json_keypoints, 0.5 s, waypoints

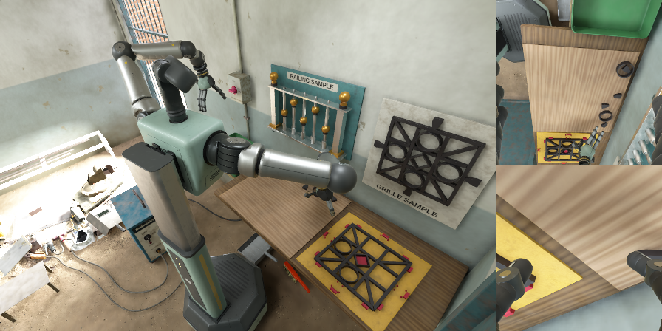R 456 -452 74, 19 -21 -96, 74 68 0, 83, tips 0 -51 145, 23 100 132, 0 50 147, -23 99 132. L 444 244 488, 5 -17 -98, 98 -17 8, 126, tips 0 76 145, 23 -74 147, 0 -74 147, -23 -74 147. Base. Camera -403 -732 1058, 57 53 -63, 61 -78 -10
{"right": {"points": [433.1, -426.7, 189.0, 417.7, -486.7, 73.9, 493.9, -416.9, 73.7], "thumb": [0.0, -51.4, 144.9], "index": [23.0, 99.5, 131.9], "middle": [0.0, 49.7, 146.8], "ring": [-23.0, 99.4, 132.1]}, "left": {"points": [438.0, 265.2, 606.1, 515.8, 231.9, 494.0, 372.4, 256.8, 482.1], "thumb": [0.0, 75.7, 144.9], "index": [23.0, -74.0, 146.6], "middle": [0.0, -74.0, 146.6], "ring": [-23.0, -74.0, 146.6]}, "base": [0.0, 0.0, 0.000]}

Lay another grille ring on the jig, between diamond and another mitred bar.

{"right": {"points": [533.1, -328.8, 181.5, 529.0, -392.1, 67.1, 594.7, -311.1, 67.5], "thumb": [0.0, -51.9, 144.9], "index": [23.0, 103.2, 128.3], "middle": [0.0, 49.4, 146.7], "ring": [-23.0, 102.2, 129.2]}, "left": {"points": [438.2, 266.1, 605.8, 516.0, 232.6, 493.7, 372.6, 257.6, 481.9]}, "base": [0.0, 0.1, 0.000]}
